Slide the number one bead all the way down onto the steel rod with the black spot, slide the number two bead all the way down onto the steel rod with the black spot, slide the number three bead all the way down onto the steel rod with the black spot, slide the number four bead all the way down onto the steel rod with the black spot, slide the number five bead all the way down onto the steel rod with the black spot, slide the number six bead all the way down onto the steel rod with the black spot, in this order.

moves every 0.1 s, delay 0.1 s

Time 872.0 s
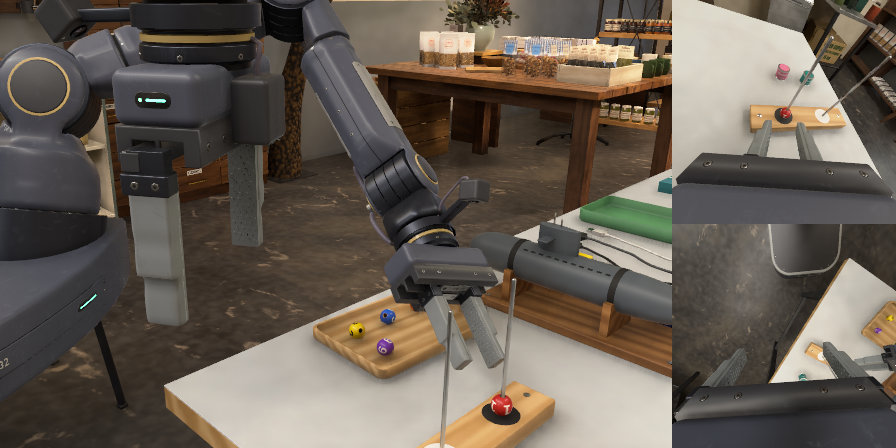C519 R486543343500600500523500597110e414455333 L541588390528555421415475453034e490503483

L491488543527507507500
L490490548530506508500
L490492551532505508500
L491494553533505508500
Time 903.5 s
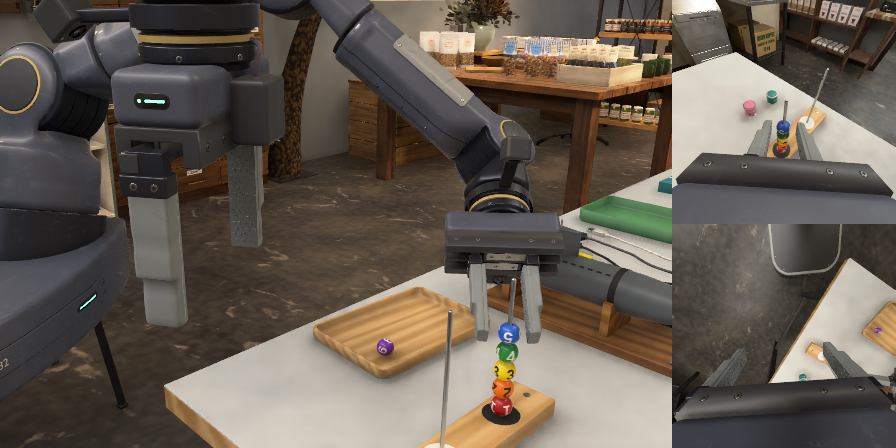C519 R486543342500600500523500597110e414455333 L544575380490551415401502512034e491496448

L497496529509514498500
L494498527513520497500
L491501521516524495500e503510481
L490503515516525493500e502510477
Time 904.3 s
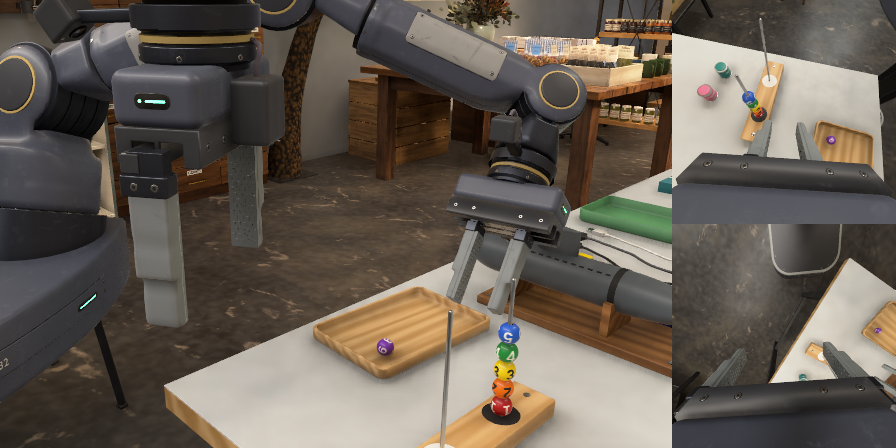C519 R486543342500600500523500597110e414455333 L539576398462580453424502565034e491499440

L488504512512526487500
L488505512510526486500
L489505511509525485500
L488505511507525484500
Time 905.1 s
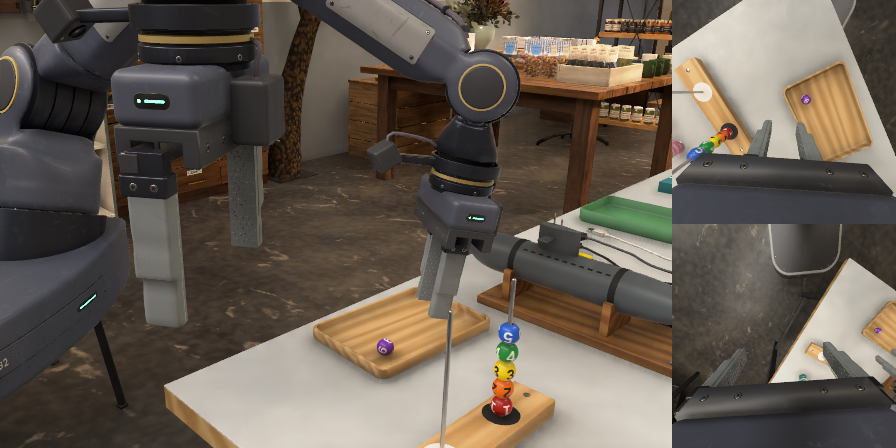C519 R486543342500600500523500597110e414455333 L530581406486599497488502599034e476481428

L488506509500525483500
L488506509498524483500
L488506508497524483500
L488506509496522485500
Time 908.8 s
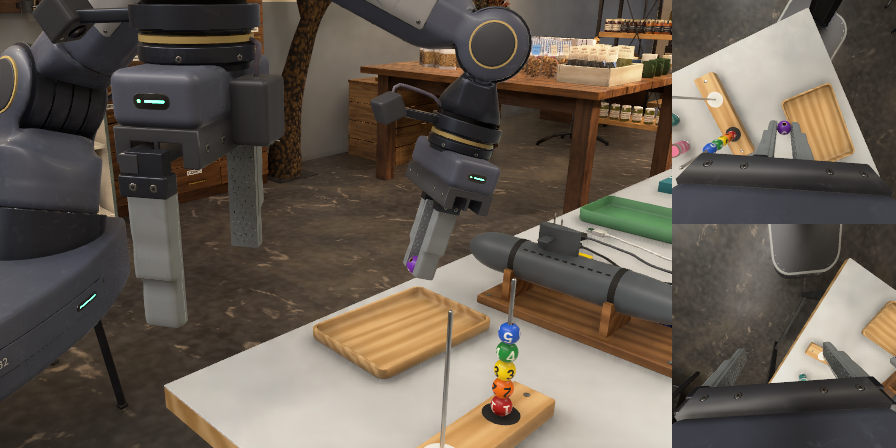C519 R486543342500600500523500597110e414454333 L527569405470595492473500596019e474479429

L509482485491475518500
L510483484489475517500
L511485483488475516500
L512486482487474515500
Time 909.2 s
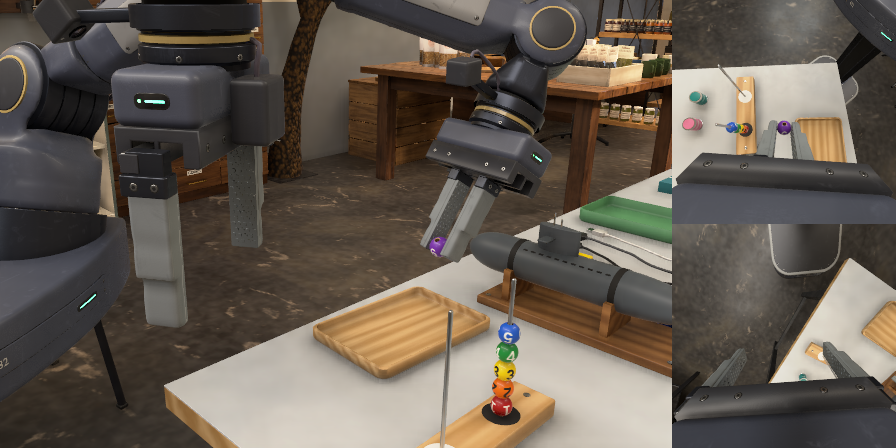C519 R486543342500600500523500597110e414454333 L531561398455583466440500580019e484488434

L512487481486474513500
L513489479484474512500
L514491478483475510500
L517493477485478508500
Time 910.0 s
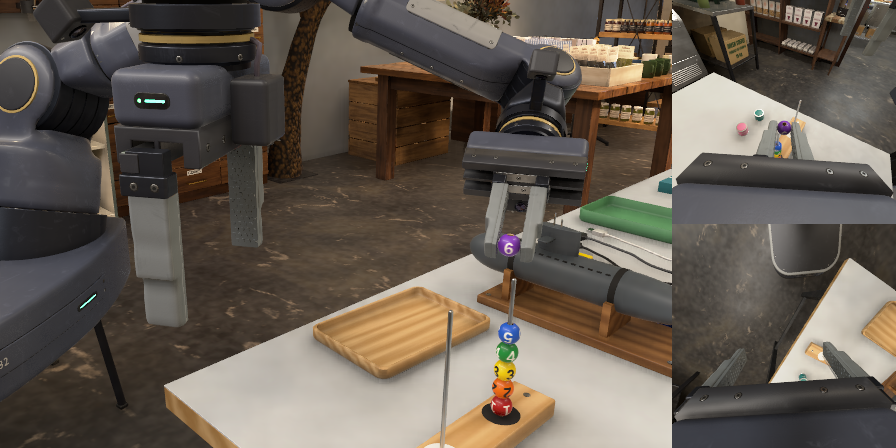C519 R486543342500600500523500597110e414454333 L543555381470550419406500534019e490494445

L501500498500499500500
hold
hold
L498502500500500498500
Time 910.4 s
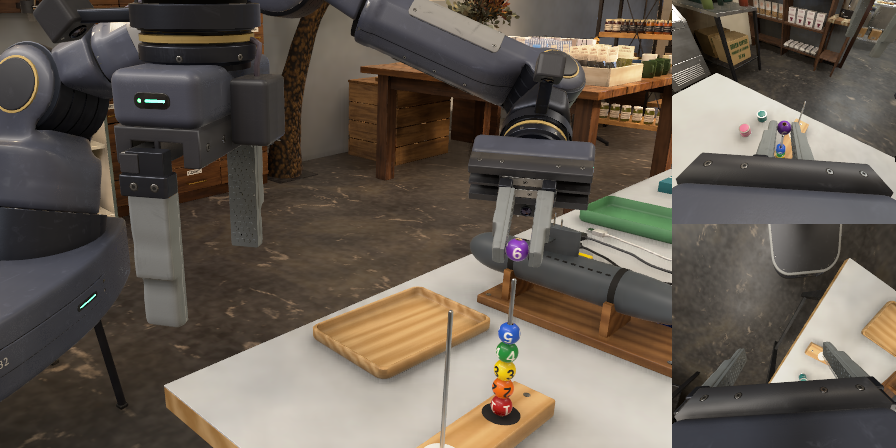C519 R486543342500600500523500597110e414454333 L544555380471550418406500533019e490496444

L498505500500500497500
L499508500501500497500
L499510500501500498500
L499510499
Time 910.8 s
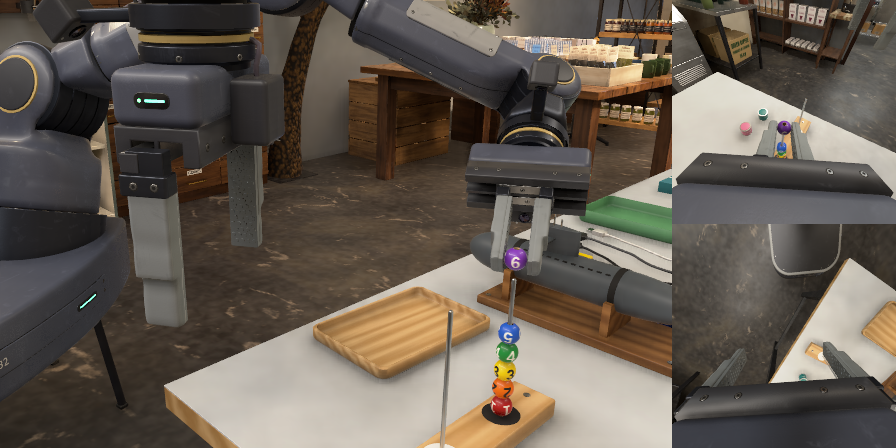C519 R486543342500600500523500597110e414454333 L544558380473551419406503533019e490495444

L499510500500500499500e502507495
L499511500
L498513500
L499516501
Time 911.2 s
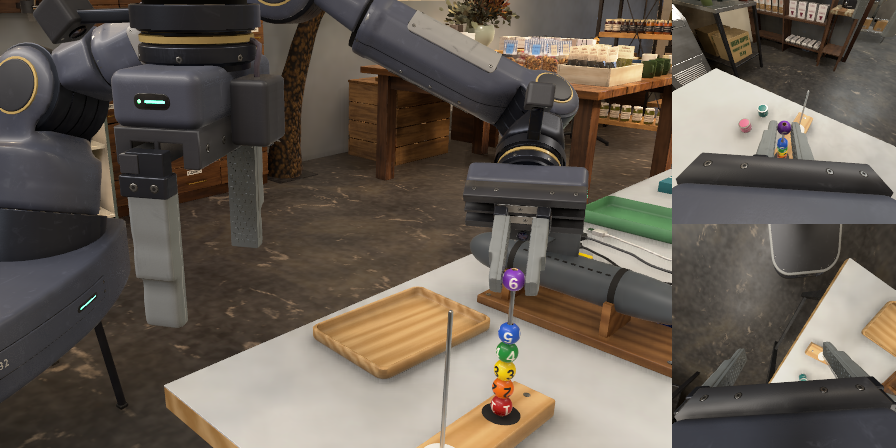C519 R486543342500600500523500597110e414455333 L544563379473552419406503533019e491497443

L499518501500500500515
L499515500
L499509500
L499504500
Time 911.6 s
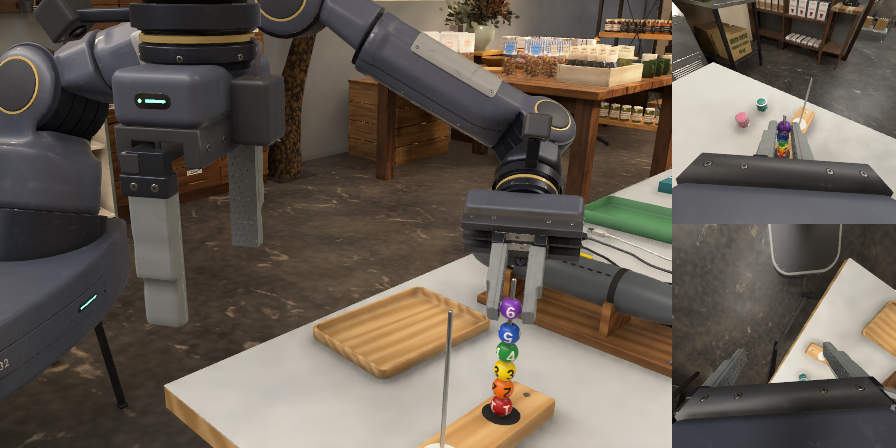C519 R486543342500600500523500597110e414455333 L544570380473552419406503533019e492501442

hold
hold
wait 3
L501497506
L503495514500500500515
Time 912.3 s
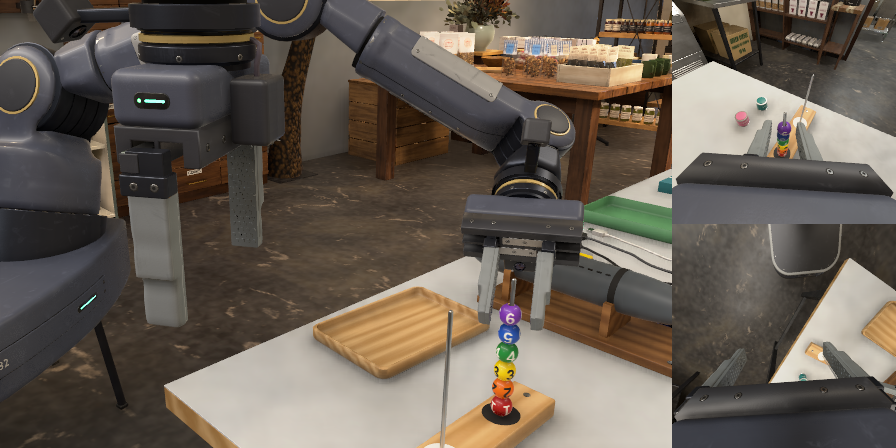C519 R486543342500600500523500597110e414455333 L544570380473552419406503533034e493502442

L507489526
L510483534500500500530
L512474537
L511468535500500500538
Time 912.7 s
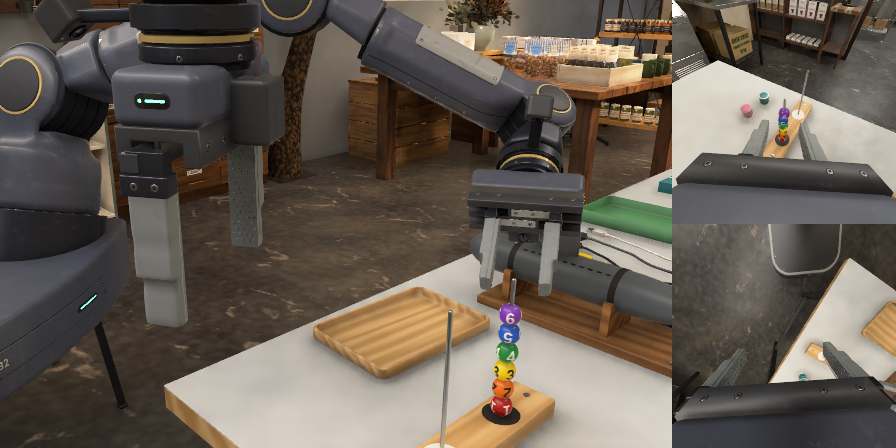C519 R486543342500600500523500597110e414455333 L547566389473552419406503533042e493501447

L508467529
L506471523
L503479514
L501486508
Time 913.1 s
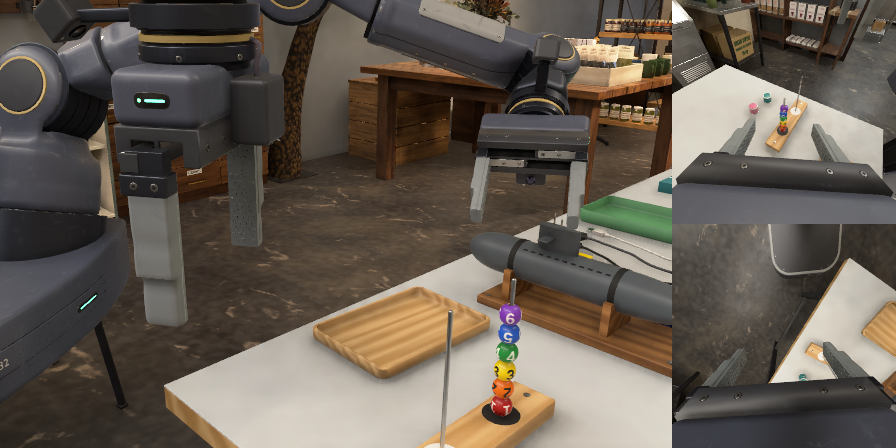C519 R486543342500600500523500597110e414455333 L551554401473552419406503533080e492498454

L500492503
L499497501
hold
hold
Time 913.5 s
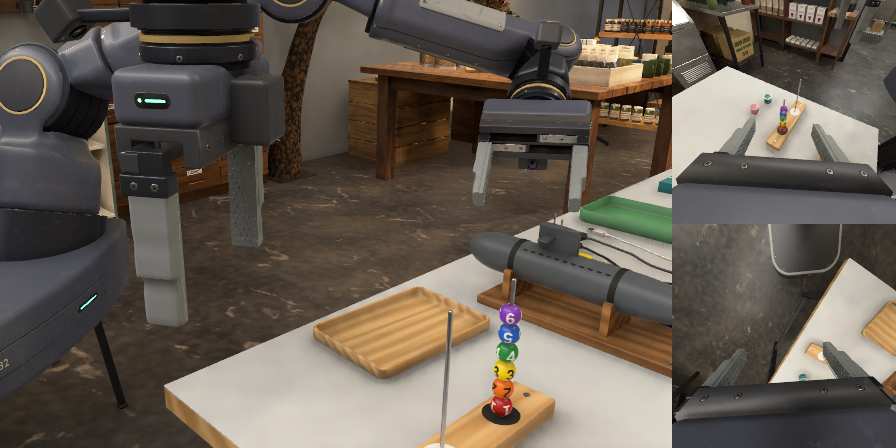C519 R486543342500600500523500597110e414455333 L552550403473552419406503533080e492498455

hold
hold
hold
hold
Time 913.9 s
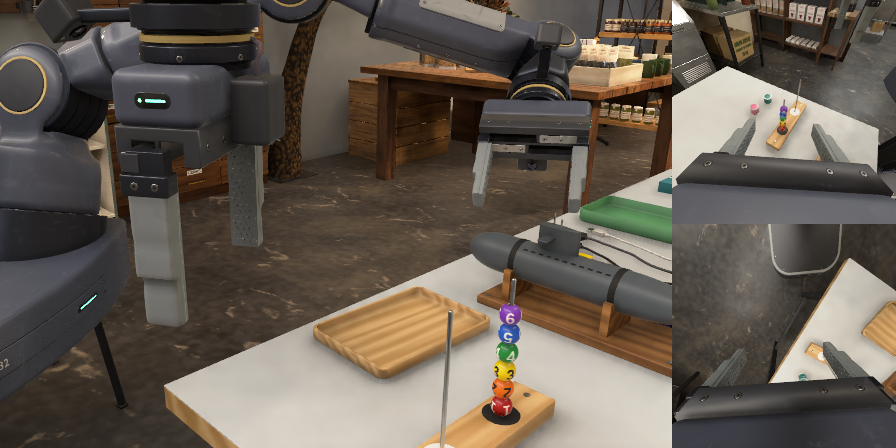C519 R486543342500600500523500597110e414455333 L552550403473552419406503533080e492498455

hold
hold
hold
hold
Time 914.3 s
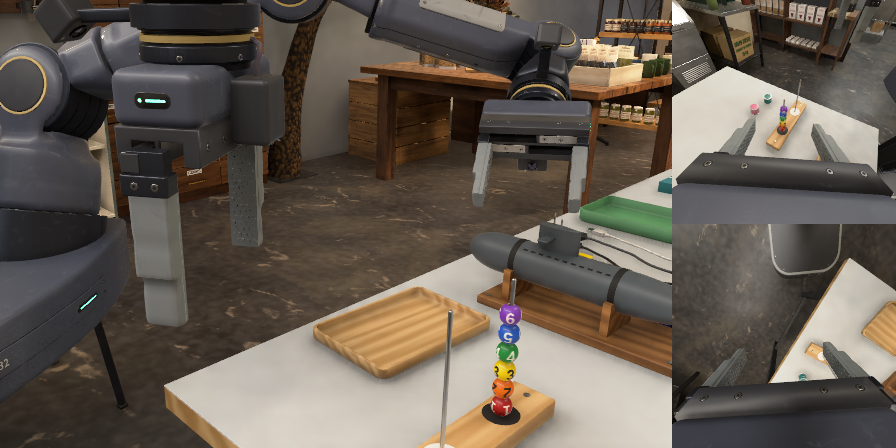C519 R486543342500600500523500597110e414455333 L552550403473552419406503533080e492498455

done
